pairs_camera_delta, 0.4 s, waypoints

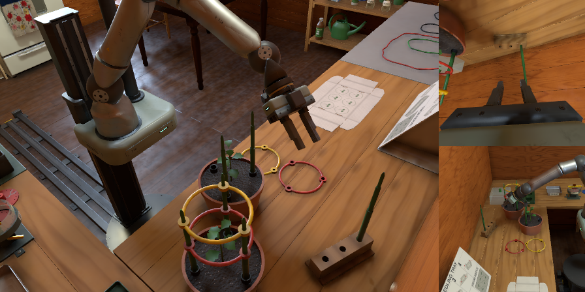R 206 -12 783, 44 89 -8, 85 -39 35, 36. Base. Camera 815, -7 -75 -66

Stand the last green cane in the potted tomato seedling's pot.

position x=+127 y=+94 z=-46 rotation rx=-4.0 ry=+1.9 rz=-2.4 | base forward=+0 left=+0 turn_left=+0.0
